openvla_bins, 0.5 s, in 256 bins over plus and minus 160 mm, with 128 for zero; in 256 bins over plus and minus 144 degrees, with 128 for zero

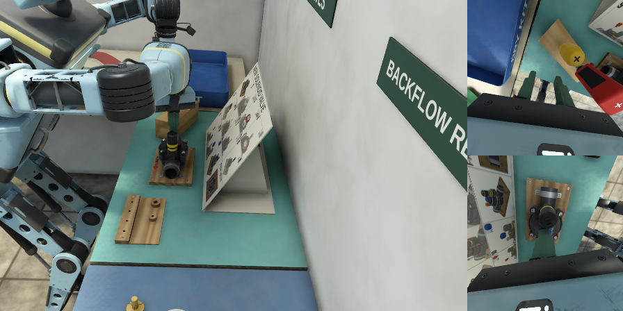R -171 -72 1152, -8 84 54, -92 15 -36, 0. L -227 -287 1374, -8 84 54, 22 54 -81, 37. Base. Camera 703, 8 -84 -54

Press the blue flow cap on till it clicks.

127 140 135 128 128 128 0 128 128 128 128 128 128 85 128 128 128
